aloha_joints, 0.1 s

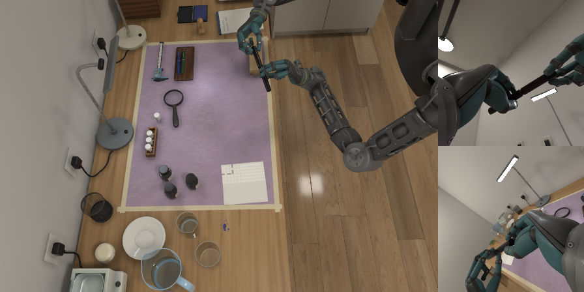R joints 37 46 -38 98 116 -41 29, 562 -87 268, -26 95 -18, 96 25 -7, 12, tips 15 32 124, 24 60 126, 6 58 125, -10 41 61. L joints 32 14 -73 97 -91 -90 98, 532 12 251, 97 22 -1, 3 -18 -98, 12, tips 16 -32 124, 24 -59 126, 7 -59 125, -10 -43 56. Torso joints 375. Base. Camera 624 813 1243, 6 -47 -88, -100 0 -7
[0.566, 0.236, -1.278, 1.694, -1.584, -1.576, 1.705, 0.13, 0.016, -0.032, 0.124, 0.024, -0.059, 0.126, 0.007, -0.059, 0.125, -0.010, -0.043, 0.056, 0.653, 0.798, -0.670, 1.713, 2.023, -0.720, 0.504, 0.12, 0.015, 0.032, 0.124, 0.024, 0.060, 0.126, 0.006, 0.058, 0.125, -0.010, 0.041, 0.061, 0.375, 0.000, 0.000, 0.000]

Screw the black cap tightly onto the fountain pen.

[0.566, 0.237, -1.277, 1.696, -1.583, -1.575, 1.703, 0.01, 0.018, -0.047, 0.119, 0.022, -0.050, 0.123, 0.006, -0.054, 0.123, -0.010, -0.043, 0.056, 0.873, 0.887, -0.878, 1.741, 1.883, -0.805, 1.093, 0.00, 0.015, 0.038, 0.123, 0.023, 0.057, 0.125, 0.006, 0.056, 0.124, -0.010, 0.041, 0.062, 0.374, 0.000, 0.000, 0.000]
